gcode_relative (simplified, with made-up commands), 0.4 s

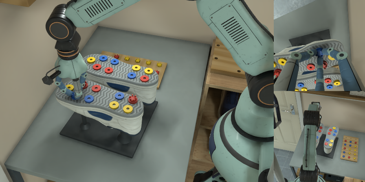R 533 101 210, 0 0 -100, 68 -73 0, 17, tips 0 -16 146, 16 8 146, -12 10 147. Base. Camera 144 714 895, 21 -69 -70, -95 -30 1

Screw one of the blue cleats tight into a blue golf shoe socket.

G91 G1 X-0.2 Y-3.2 Z15.9 A0.0 B0.1 C0.6 S27.6
M100 (thumb) 0.0 -10.1 0.7
M100 (index) 11.2 3.2 1.6
M100 (middle) -9.5 9.8 1.8
